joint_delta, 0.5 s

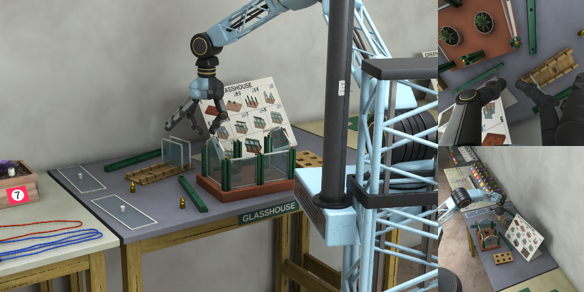R joints -10 43 34 86 -26 57 -37, 701 399 168, 1 2 -100, 5 100 2, 17, tips 0 -21 176, 30 125 157, 0 19 178, -30 122 160. Torso joints 471. Base. Camera -1418 648 792, 94 -13 -31, -14 -99 -1

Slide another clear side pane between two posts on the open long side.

R470583536366457572309499t500500500i500500500r500503497
